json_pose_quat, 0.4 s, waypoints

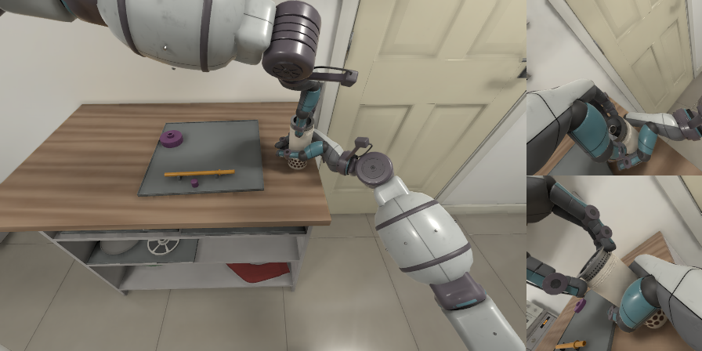R 733 158 57, -34 92 -21, 94 34 0, 0, tips 21 43 150, 29 67 151, 6 57 148. L 746 108 156, 8 3 -100, -100 0 -8, 54, tips 21 -19 153, 30 -93 155, 6 -92 155. Camera 230 28 485, 65 24 -72, 34 -94 0
{"right": {"position": [0.733, 0.158, 0.057], "rotation": [0.515, -0.446, -0.638, -0.359], "gripper": 0.000, "thumb": [0.021, 0.043, 0.150], "index": [0.029, 0.067, 0.151], "middle": [0.006, 0.057, 0.148]}, "left": {"position": [0.746, 0.108, 0.156], "rotation": [0.039, -0.708, 0.705, -0.019], "gripper": 0.054, "thumb": [0.021, -0.019, 0.153], "index": [0.030, -0.093, 0.155], "middle": [0.006, -0.092, 0.155]}}

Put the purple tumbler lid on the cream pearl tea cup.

{"right": {"thumb": [0.026, 0.070, 0.140], "index": [0.029, 0.054, 0.147]}, "left": {"position": [0.747, 0.108, 0.154], "rotation": [0.039, -0.708, 0.705, -0.020], "gripper": 0.069, "thumb": [0.021, -0.013, 0.153], "index": [0.030, -0.102, 0.154], "middle": [0.006, -0.101, 0.154]}}
